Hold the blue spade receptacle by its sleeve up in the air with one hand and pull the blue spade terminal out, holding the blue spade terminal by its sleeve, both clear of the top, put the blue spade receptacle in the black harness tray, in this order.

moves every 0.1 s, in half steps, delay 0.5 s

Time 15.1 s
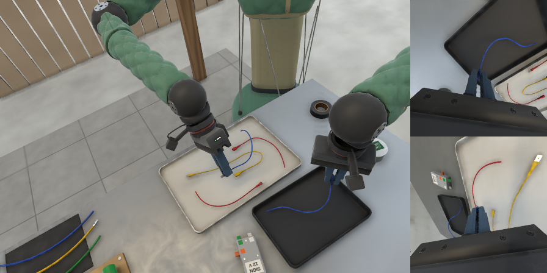C551 R491656342532584457449554567004e403608471 L551655333500600501406500534009e646596416

hold
hold
hold
hold
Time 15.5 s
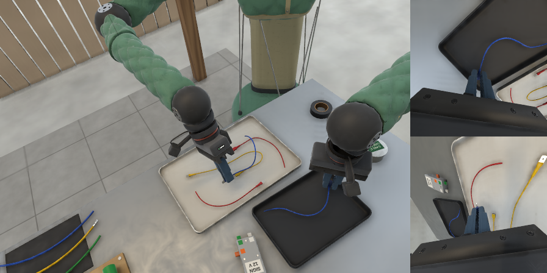C551 R491659340529587460449550570004e406609468 L551661333500600501406500534009e646598416

R498500502 L498500502
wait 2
R500500502 L500500500
R500506502 L500506500
R500512502 L500514502
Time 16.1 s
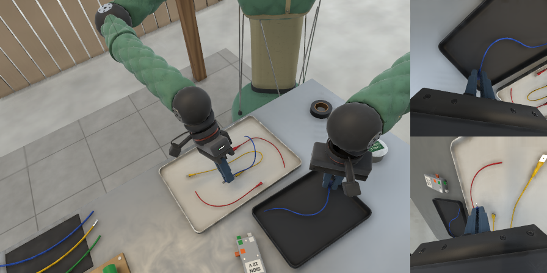C551 R492659340530587460449550570004e406609468 L551661333500600501406500534009e646598416

R500524500 L500526502
R500530500 L500532500
R498528500 L500528500
R498518502 L500518502
hold
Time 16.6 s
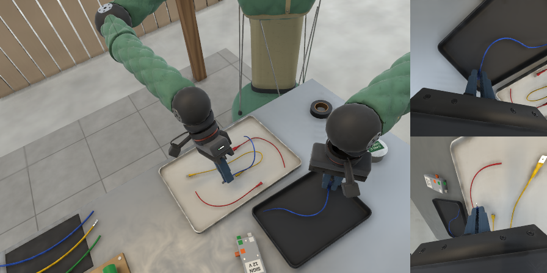C551 R491660340530587460449550570004e406609468 L551661333500600501406500534009e645599416

R502502502 L500502502
hold
hold
hold
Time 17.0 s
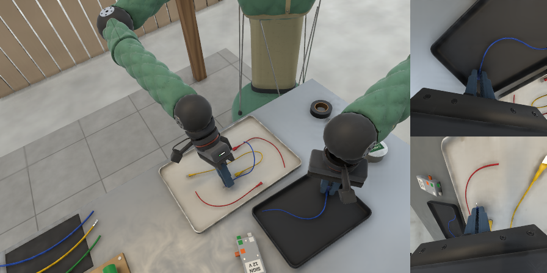C551 R491665340530587460449550570004e406612468 L551667332500600501406500534009e645602416

R500496502500500500510 L500500502500500500510
R500492502500500500513 L500500502500500500513
hold
hold
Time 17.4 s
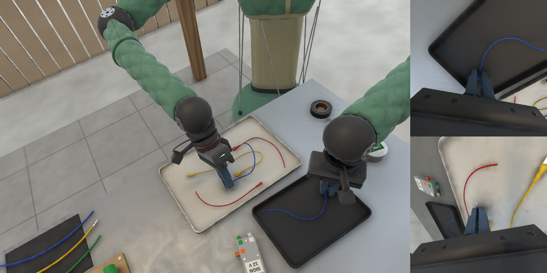C551 R491667340530587460449550570004e407613468 L551668332500600501406500534009e645603416

hold
hold
hold
R501498504 L500496502
R499488504 L500488502
